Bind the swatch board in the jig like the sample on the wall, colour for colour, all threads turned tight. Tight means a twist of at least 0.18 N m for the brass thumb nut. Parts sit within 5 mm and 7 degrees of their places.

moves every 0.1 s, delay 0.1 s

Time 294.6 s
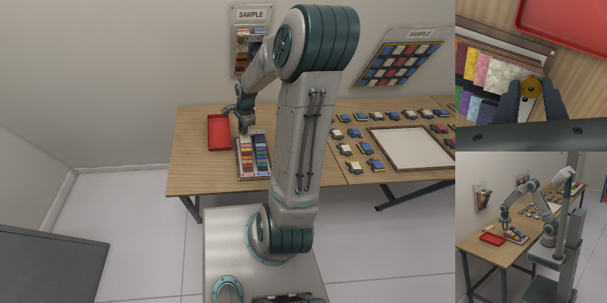C556 R518651382500600500463501593026e532530321 E495556

R500500501500558500500
R499500501500558500500e481500497
R499500501500558500500
R499500501500558500500
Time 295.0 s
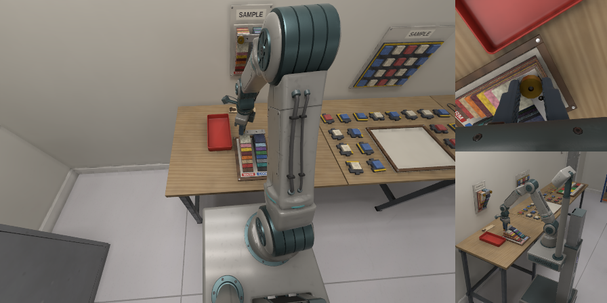C556 R518651381500600499544500590026e526529320 E495556

R500500501500558500500
R500500502500558500500
R500500502501559500500
R500500502501559500500
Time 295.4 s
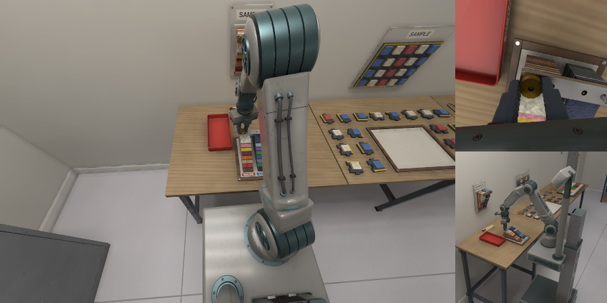C556 R518651381500600499599500516025e518530319 E495556

R500500502500558500500
R500500502500558500500e480504498
R500500502500558500500
R501500501501558500500
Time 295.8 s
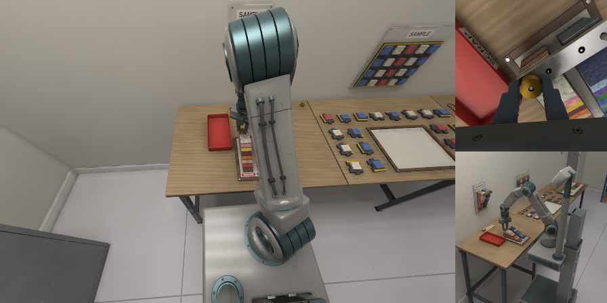C556 R518651381500600499584499445025e512531318 E495556

R501500501501558499500
R501500501500558499500
R501500501500558500500
R501501501500559500500e476509499
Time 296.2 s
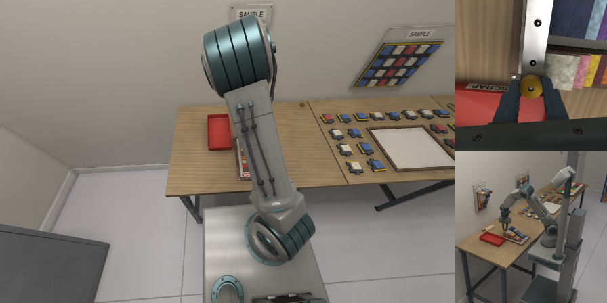C556 R518651381500600499505499400025e503534317 E495556

R501501501500559500500
R501501501500559499500
R501501501500557500500
R501501501500548500500
